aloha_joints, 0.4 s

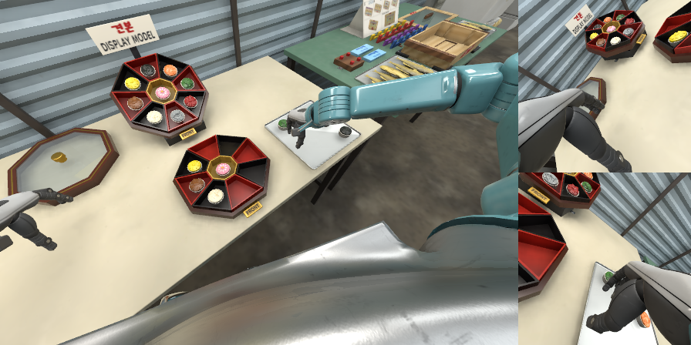R joints 96 61 -113 117 41 -55 77, 494 -271 78, 0 0 -100, 100 -1 0, 35, tips 15 12 125, 15 80 125, 6 44 74. L joints 109 93 -122 127 52 -46 46, 407 391 102, 0 0 -100, -100 5 0, 96, tips 15 12 123, 21 -105 124, 4 -105 125. Torso joints 336. Base. Head -19 57. Camera 124 -22 529, 51 -17 -84, -32 -95 0
[1.900, 1.626, -2.125, 2.210, 0.900, -0.803, 0.800, 1.00, 0.015, 0.012, 0.123, 0.021, -0.105, 0.124, 0.004, -0.105, 0.125, 1.674, 1.060, -1.968, 2.039, 0.709, -0.961, 1.348, 0.36, 0.015, 0.012, 0.125, 0.015, 0.080, 0.125, 0.006, 0.044, 0.074, 0.336, 0.000, 0.000, 0.000, -0.326, 1.000]

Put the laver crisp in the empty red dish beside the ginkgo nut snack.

[1.901, 1.626, -2.124, 2.211, 0.900, -0.805, 0.800, 1.00, 0.015, 0.012, 0.123, 0.021, -0.105, 0.124, 0.004, -0.106, 0.125, 1.671, 1.201, -1.970, 1.935, 0.730, -0.966, 1.391, 0.36, 0.015, 0.012, 0.125, 0.015, 0.080, 0.125, 0.006, 0.044, 0.074, 0.336, 0.000, 0.000, 0.000, -0.323, 1.000]
